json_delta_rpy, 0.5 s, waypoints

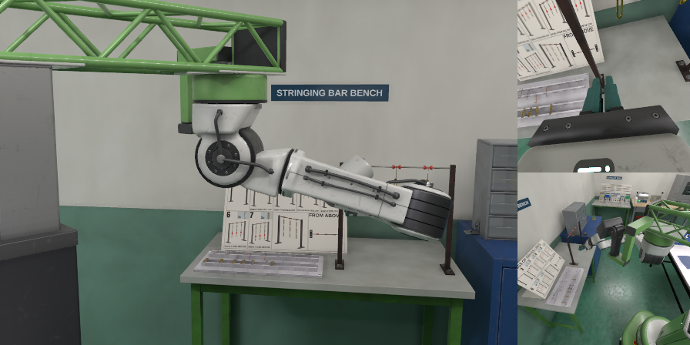R 892 116 1013, 64 48 -60, 60 -80 0, 10. Base. Camera -325 -743 1337, 69 71 -14, 71 -70 0

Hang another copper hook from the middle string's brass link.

{"arm": {"position": {"x": -79.9, "y": 130.9, "z": -44.7}, "rotation": {"roll": -21.5, "pitch": 26.4, "yaw": -4.0}}, "base": {"forward": 0.1, "left": -0.2, "turn_left": 0.0}}
